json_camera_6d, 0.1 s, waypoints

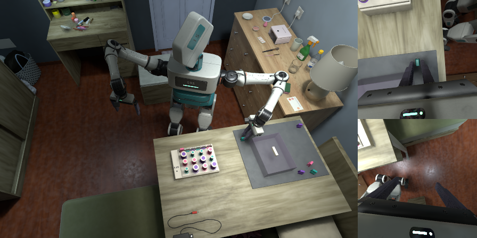R -322 -50 1333, 1 50 86, -98 -19 12, 128. L 448 114 1428, -18 52 83, -20 -85 49, 24. Base. Camera 1375, -1 -50 -86
{"right": {"position": [-0.322, -0.050, 1.333], "rotation": [-0.220, 0.843, -0.491, -0.976, -0.186, 0.118], "gripper": 0.128}, "left": {"position": [0.448, 0.114, 1.428], "rotation": [-0.963, 0.073, -0.259, -0.197, -0.848, 0.492], "gripper": 0.024}, "base": [0.000, 0.000, 0.000]}

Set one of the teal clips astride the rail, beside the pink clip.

{"right": {"position": [-0.322, -0.051, 1.334], "rotation": [-0.220, 0.843, -0.491, -0.976, -0.186, 0.117], "gripper": 0.128}, "left": {"position": [0.448, 0.115, 1.430], "rotation": [-0.964, 0.076, -0.256, -0.198, -0.847, 0.493], "gripper": 0.024}, "base": [0.000, 0.000, 0.000]}
